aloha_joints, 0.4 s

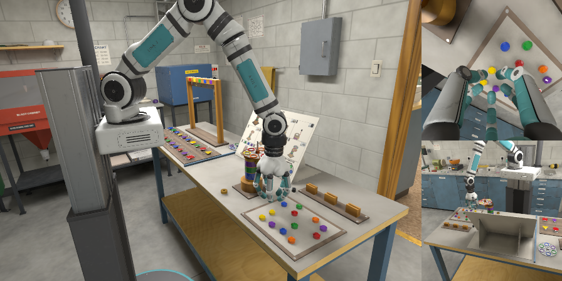R joints 27 44 110 0 26 66, 494 -222 76, -1 0 -100, -6 -100 0, 36, tips 0 -26 147, 25 -8 147, 16 21 147, -15 21 146, -25 -8 147. Torso joints 806. Base. Camera 121 -896 535, 23 92 -32, 96 -26 -6
[0.474, 0.772, 1.913, 0.004, 0.462, 1.156, 0.23, 0.000, -0.026, 0.147, 0.025, -0.008, 0.147, 0.016, 0.021, 0.147, -0.015, 0.021, 0.146, -0.025, -0.008, 0.147, 0.806, 0.000, 0.000, 0.000]

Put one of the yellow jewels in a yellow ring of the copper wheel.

[0.474, 0.784, 1.915, 0.004, 0.442, 1.153, 0.23, 0.000, -0.026, 0.147, 0.025, -0.008, 0.146, 0.016, 0.021, 0.147, -0.015, 0.021, 0.146, -0.025, -0.008, 0.147, 0.806, 0.000, 0.000, 0.000]
